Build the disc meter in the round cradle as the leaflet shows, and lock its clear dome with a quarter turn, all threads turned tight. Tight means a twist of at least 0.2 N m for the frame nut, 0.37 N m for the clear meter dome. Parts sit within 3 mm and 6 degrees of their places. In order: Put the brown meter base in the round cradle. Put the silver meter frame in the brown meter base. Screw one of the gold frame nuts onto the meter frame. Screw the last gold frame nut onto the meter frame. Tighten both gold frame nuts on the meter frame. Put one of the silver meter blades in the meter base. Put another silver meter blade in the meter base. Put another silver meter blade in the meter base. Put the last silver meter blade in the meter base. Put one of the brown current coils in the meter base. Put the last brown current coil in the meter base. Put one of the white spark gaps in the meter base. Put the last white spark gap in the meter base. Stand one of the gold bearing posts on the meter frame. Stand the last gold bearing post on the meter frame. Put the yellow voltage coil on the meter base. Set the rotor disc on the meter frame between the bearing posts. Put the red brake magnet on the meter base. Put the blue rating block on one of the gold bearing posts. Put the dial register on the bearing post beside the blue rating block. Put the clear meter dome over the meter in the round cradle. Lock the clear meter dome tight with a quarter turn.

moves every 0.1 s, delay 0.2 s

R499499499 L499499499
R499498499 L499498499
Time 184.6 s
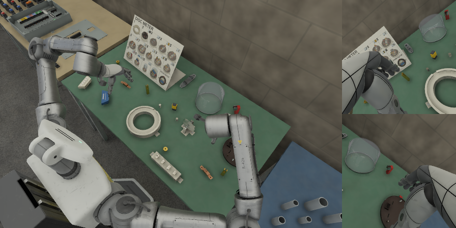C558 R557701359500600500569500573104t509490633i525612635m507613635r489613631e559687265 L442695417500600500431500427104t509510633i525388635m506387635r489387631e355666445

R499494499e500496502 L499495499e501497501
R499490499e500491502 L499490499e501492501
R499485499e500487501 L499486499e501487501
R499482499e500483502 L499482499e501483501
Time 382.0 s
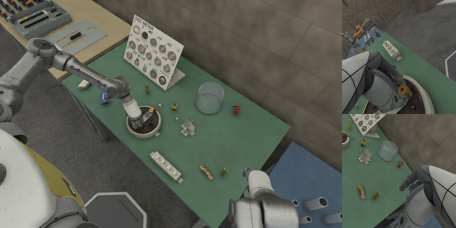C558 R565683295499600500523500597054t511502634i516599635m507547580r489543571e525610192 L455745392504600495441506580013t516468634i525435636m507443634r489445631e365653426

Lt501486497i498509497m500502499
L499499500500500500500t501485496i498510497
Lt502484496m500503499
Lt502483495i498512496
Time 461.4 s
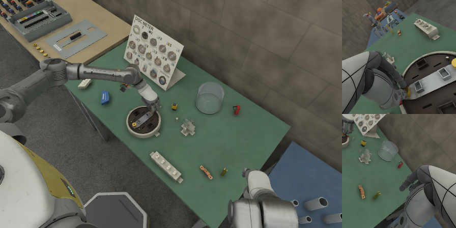C558 R564682295500600500523500597054t511502634i516599635m507547580r489543571e525610192 L476742415506600496422507562002t517458632i525439634m506440634r489442631e372673419

L497516500t503470484
Lt503469484i496519492m500509496
Lt504468483i497520491m500509495
Lt504467482
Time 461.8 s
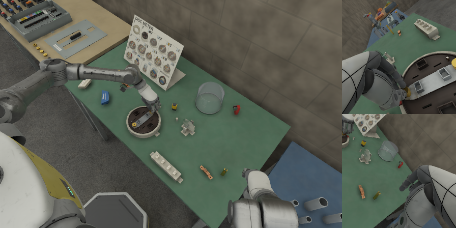C558 R564682295500600500523500597054t511502634i516599635m507547580r489543571e526610192 L476742415506600496422507562002t517458632i524439634m506440634r489442631e372673419

L497516500500501501500t504466481i496521490
L497516500501507501500t504466481m499509495
L497516499501513501500t504466482i495520491
L496516498500512501500t504467481i493519491m500502499
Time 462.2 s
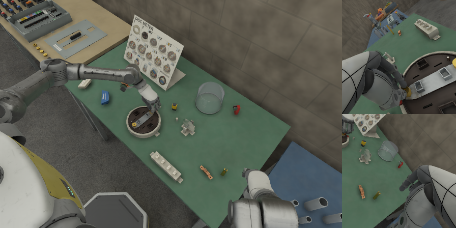C558 R564682295500600500523500597054t511502634i516599635m507547580r489543571e526610193 L476742415506600496422508563000t517458632i528440634m506444632r489442631e373673419

L496516498500509501500t504467481
L496516498501507501500t504467482
L495516498501507501500t504467482
L496515498501507501500t504467482i491517492
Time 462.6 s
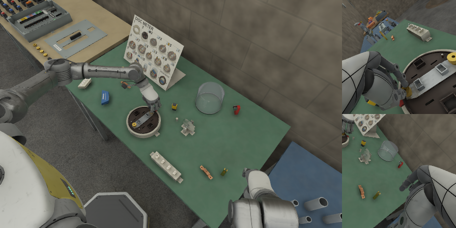C558 R564682295500600500523500597054t511502634i516599635m507547580r489543571e526610192 L477742416505600495432508573000t518457632i531441634m506448630r489442631e377673418

L496515498501508501500t504467482
L496515498501512500500t504467482
L496515498500516500500t504468482i490516493
L497515498500517500500t504468482
